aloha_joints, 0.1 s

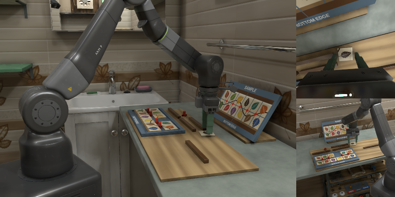R joints 10 46 78 0 56 27, 589 -158 890, 0 0 -100, -60 -80 0, 58. Torso joints 440. Base. Camera -188 -773 1215, 62 76 -22, 77 -63 -1
[0.172, 0.803, 1.355, 0.001, 0.983, 0.470, 0.52, 0.440, 0.000, 0.000, 0.000]

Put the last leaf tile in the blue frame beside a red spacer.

[0.173, 0.817, 1.362, 0.001, 0.960, 0.470, 0.53, 0.440, 0.000, 0.000, 0.000]
